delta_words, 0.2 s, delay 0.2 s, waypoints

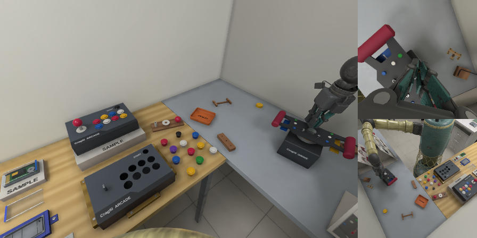R 543 423 481, 1 99 12, 99 0 -13, 7. Base. Camera 575, 0 65 76, 100 0 0

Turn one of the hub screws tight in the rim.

R right 12 near 7 cw 45 close 1 B500500500
